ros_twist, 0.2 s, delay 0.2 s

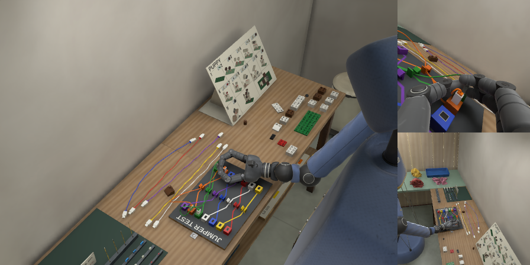R 719 -313 55, 87 47 -10, 47 -79 39, 0, tips 0 -10 161, 15 0 157, -15 15 164. Base. Camera -80 654 1445, 49 -52 -69, -73 -68 -1

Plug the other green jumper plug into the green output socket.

twist: {linear: {x: 0.011, y: 0.001, z: 0.027}, angular: {x: 0.00, y: 0.00, z: 0.00}}
gripper: {position: 0.000}
thumb: {thumb_x: 0.000, thumb_y: 0.000, thumb_z: 0.000}
index: {index_x: 0.000, index_y: 0.000, index_z: 0.000}
middle: {middle_x: 0.000, middle_y: 0.010, middle_z: 0.004}
cmd_vel: {linear: {x: 0.000, y: 0.000}, angular: {z: 0.00}}
